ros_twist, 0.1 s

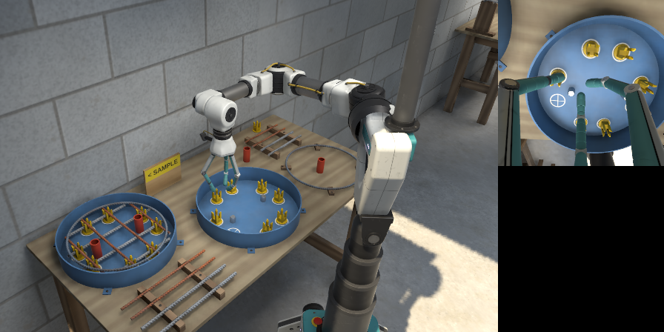R 464 -177 116, -3 -2 -100, -89 -45 3, 33, tips 0 -38 199, 14 8 200, -13 8 199. Base. Camera 354 1059 1073, 2 -82 -57, -100 -5 4

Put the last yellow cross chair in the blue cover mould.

twist: {linear: {x: -0.031, y: -0.203, z: -0.001}, angular: {x: -0.06, y: 0.05, z: 0.68}}
gripper: {position: 0.033}
thumb: {thumb_x: 0.000, thumb_y: 0.000, thumb_z: 0.000}
index: {index_x: 0.000, index_y: 0.000, index_z: 0.000}
middle: {middle_x: 0.000, middle_y: 0.000, middle_z: 0.000}
cmd_vel: {linear: {x: 0.000, y: 0.000}, angular: {z: 0.00}}
